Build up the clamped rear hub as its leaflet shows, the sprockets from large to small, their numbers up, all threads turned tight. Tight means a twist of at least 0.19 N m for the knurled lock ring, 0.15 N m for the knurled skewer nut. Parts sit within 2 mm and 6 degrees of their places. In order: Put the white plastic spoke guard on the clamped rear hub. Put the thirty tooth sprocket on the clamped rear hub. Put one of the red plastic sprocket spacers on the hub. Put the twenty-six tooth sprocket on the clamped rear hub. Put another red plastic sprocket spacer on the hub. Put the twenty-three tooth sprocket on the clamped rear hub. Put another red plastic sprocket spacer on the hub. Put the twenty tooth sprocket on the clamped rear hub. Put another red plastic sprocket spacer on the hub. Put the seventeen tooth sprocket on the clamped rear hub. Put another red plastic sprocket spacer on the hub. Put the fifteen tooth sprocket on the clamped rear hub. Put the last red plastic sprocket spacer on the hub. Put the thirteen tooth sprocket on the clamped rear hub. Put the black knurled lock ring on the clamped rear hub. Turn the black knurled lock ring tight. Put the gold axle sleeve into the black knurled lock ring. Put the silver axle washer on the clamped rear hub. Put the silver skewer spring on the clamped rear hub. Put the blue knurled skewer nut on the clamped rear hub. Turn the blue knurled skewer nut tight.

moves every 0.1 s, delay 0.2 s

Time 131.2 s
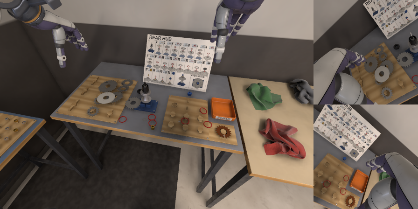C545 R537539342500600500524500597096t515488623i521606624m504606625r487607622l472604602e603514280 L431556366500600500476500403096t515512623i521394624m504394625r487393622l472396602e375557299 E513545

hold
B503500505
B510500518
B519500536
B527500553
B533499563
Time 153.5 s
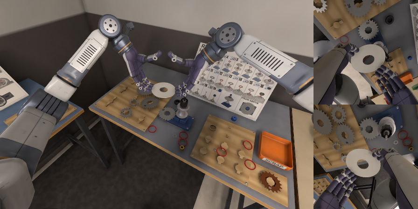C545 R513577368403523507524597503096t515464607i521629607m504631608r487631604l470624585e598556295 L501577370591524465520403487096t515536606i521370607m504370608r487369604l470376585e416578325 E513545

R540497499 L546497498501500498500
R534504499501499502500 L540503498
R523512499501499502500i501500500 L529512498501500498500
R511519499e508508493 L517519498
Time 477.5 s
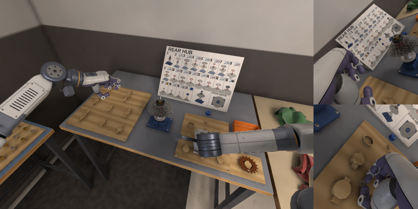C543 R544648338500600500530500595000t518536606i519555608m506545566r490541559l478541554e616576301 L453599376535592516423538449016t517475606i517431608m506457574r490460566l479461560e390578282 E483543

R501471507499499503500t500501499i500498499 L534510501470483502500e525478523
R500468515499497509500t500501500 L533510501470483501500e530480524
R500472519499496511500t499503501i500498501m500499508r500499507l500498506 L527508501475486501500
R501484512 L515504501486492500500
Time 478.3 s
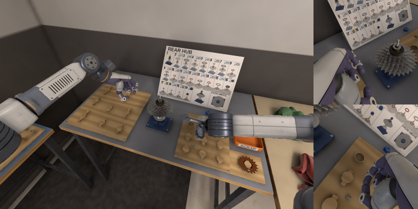C543 R544633344489599499526504597000t517540607i519552608m506543574r490540566l478539560e621567296 L472604374534590472445495417016t517475606i517431608m506457574r490460566l479461560e405567295 E483543

Rt501502498l501500497
R500498500t500502499i500497499l500500498 L497496500502502502500
R499490499t500498499i499502499m499500500l501500500 L486483501508510506500
R497488494500502498500t500493501i499509500m500500502r500500502l500500502 L475470501514518511500
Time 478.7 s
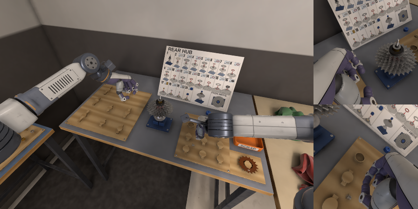C543 R544633344489599499526504597000t518540606i520551608m506543572r490540564l479539558e621567296 L472604375534590472445495417016t517475606i517431608m506457574r490460566l479461560e405567295 E483543

R490499482500510493500t500490501i498512500 L470463501517521513500
R485510475501514490500m500500502r500500502l500500502 L469464500517522514500
R489510482501510492500t500496500i499505500m500500502 L470466501516522513500
Rt500499499r500500501 L472469501514519512500
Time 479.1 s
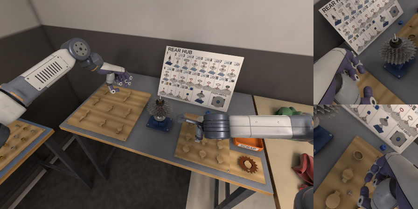C542 R541632339495600499534502594005t517532607i518561608m506543573r490540565l478539559e619569300 L462593376515598485427501431016t517475606i517431608m506457574r490460566l479461560e402561295 E483543

R500501499 L484481500509511507500
hold
R500500500 L500500500500501501500
hold
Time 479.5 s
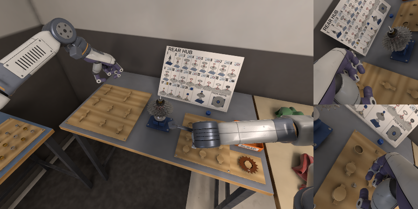C543 R540633336500600500539500592008t517530606i518564608m506543574r490540566l479539560e613575305 L452583376501600500414500448016t517475606i517431608m506457574r490460566l479461560e400554293 E483543

hold
hold
L501500499
R500504501
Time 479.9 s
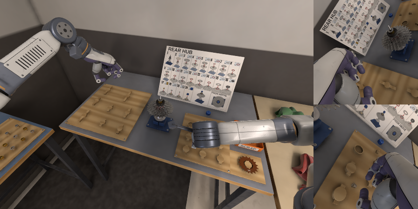C543 R540633336500600500539500592008t517530606i518564608m506543575r490540566l479539560e613575305 L452583376500600500414500449016t517475606i517431608m506457574r490460566l479461560e400554293 E483543

R501518504
R502529507500501500500
R503529507
R502523504
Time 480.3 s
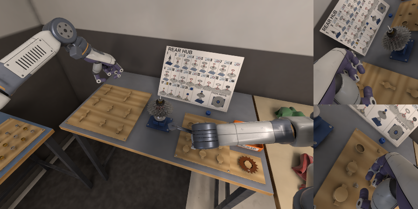C543 R540638337500600500539500592008t517530606i518564608m506543575r490540566l479539560e613576305 L452583376500600500414500449016t517475606i517431608m506457574r490460566l479461560e400554294 E483543

R501517501
R500512500
R500508500
R500505501
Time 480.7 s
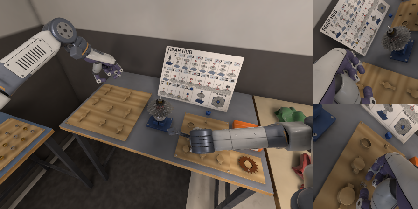C543 R541646339500600500540500592008t517530606i518564608m506543575r490540566l479539560e611579304 L452583376500600500414500449016t517475606i517431608m506457574r490460566l479461560e400554294 E483543

hold
hold
R500500499
hold
Rt500502500i500497500
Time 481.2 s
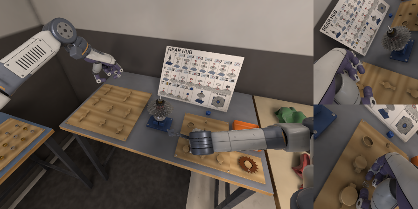C543 R541648339500600500540500592008t517530606i518564608m506543575r490540566l479539560e611580304 L452583376500600500414500449016t517475606i517431608m506457574r490460566l479461560e400554294 E483543

Rt500505500i501495500
Ri501495500
Ri501495500
Ri500495500
